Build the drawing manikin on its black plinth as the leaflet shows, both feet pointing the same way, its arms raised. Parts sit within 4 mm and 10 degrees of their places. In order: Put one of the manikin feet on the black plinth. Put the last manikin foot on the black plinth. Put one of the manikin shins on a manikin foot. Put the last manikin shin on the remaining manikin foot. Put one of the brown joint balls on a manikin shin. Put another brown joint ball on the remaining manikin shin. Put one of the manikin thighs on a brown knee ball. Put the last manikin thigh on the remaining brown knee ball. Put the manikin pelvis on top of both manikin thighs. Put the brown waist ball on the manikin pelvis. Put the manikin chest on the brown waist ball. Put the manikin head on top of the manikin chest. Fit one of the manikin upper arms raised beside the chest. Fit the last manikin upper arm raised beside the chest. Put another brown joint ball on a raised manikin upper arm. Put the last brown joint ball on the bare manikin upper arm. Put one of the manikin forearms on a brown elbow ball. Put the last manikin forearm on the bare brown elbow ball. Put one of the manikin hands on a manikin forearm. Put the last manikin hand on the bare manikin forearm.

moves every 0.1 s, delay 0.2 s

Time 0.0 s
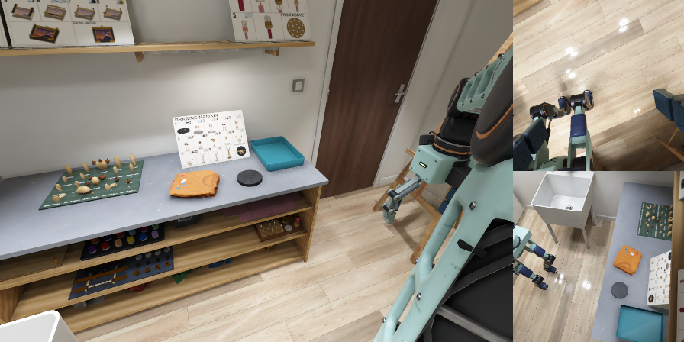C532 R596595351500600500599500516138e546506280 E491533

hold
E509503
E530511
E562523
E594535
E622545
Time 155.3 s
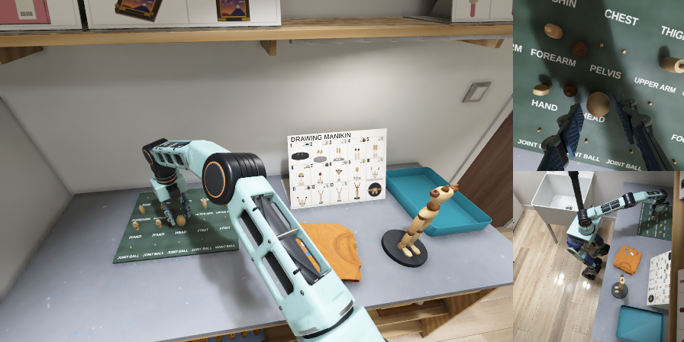C538 R428661387500600499579501561046e490565330 E503539

hold
hold
R500500500500500500460
R500500500500500500460
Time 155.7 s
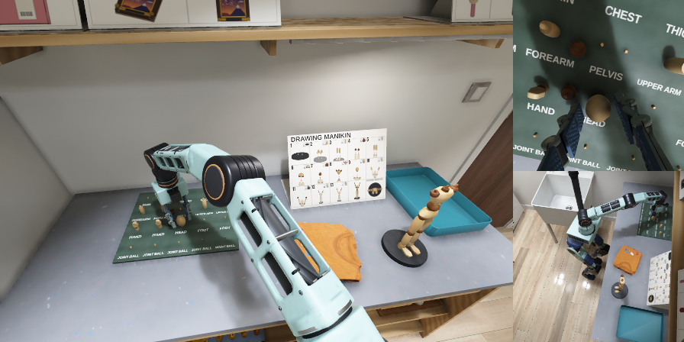C538 R428664387500600499579501561046e490567330 E503539

R500500500500500500460
R500500500500500500461
hold
hold
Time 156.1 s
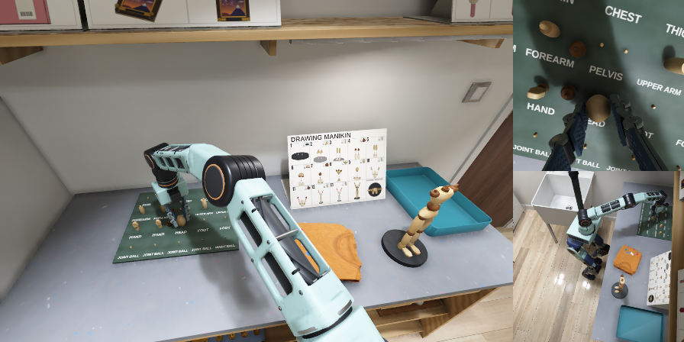C538 R428664387500600499579501561033e490567330 E503539

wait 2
R500488500500501500500
R502474500500503500500
R510461497500507500500
R520457493500510500500e523460495
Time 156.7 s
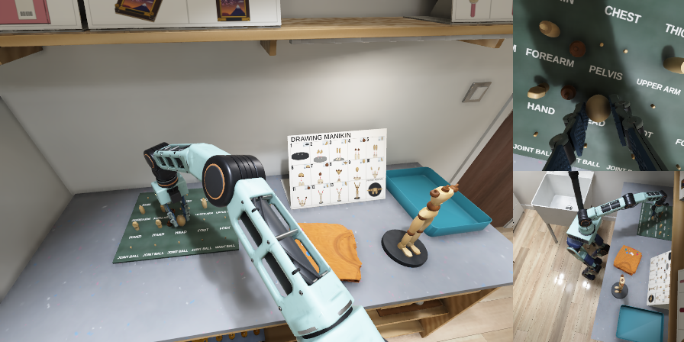C538 R429662387500600499579501561032e490566330 E503539

R532459490500512500500e532453493
R542467486499511500500e534453490
R547475484498510500500
R550480483499509499500
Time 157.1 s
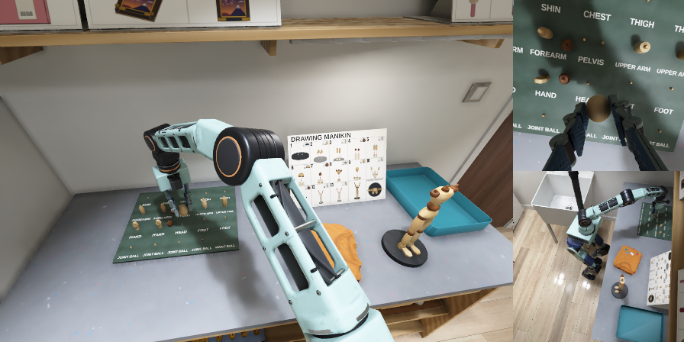C538 R436645384499600501587500549032e499549327 E503539

R551484483499509499500
R551485483499510499500
R551484483499510500500
R551484483499510500500
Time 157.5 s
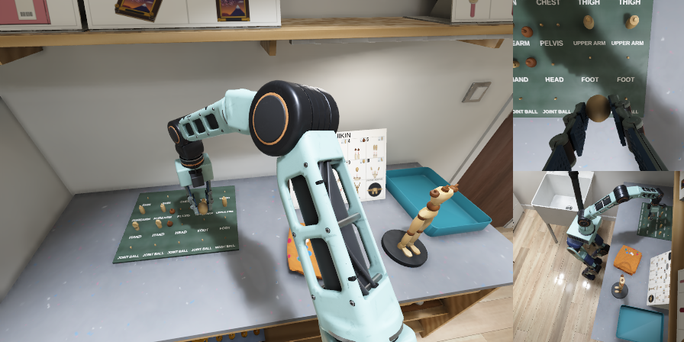C538 R457636377499600500593501537032e514530319 E503539

R551484483498510499500
R551484483498509499500
R552484484499509499500
R552484486499510499500
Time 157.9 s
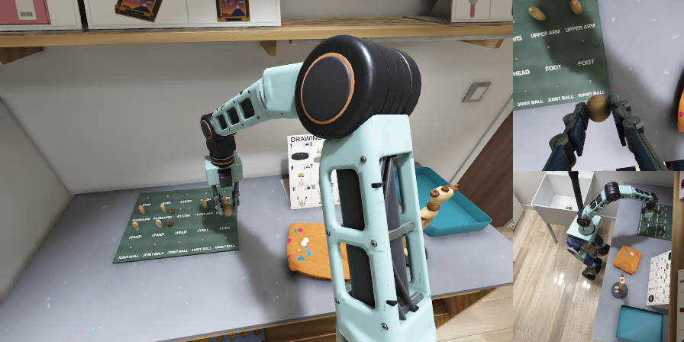C538 R480629370499600500598501522032e526517307 E503539

R551484488499510499500
R552484489499510499500
R553484489499510500500
R552484491499509500500
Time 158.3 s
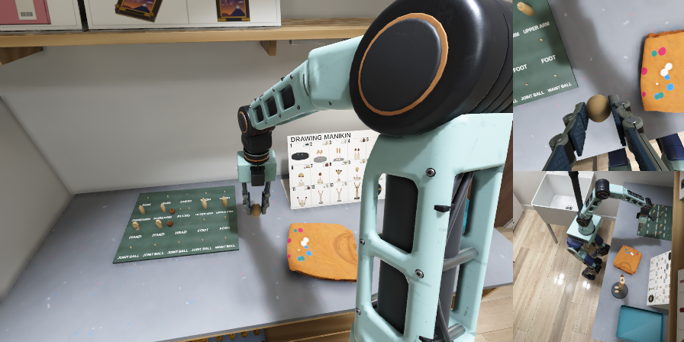C538 R502622364499600500600501508032e534509294 E503539

R553483493500510499500
R552483495500510499500
R553483496499510499500
R552484498499510499500
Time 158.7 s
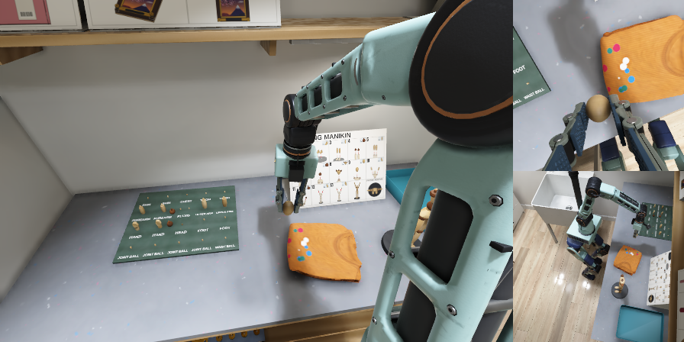C538 R525615360499600500600501493032e539505283 E503539

R553484499500510499500
R553484500500510499500
R552483502500510500500
R553483504499510500500
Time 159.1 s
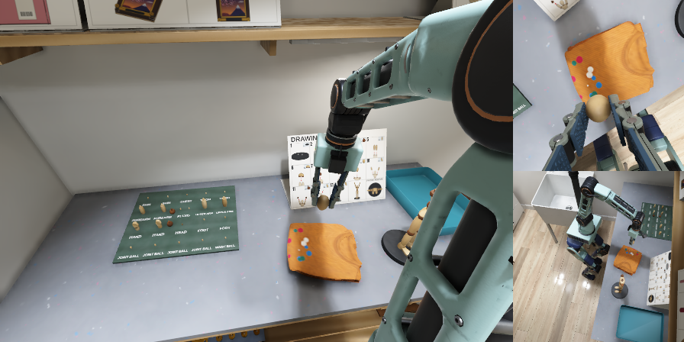C538 R548607359499600500598501478032e542504278 E503539

R553484505500510499500
R552485507500510499500
R552484507500509499500
R552484508500509499500e521508514
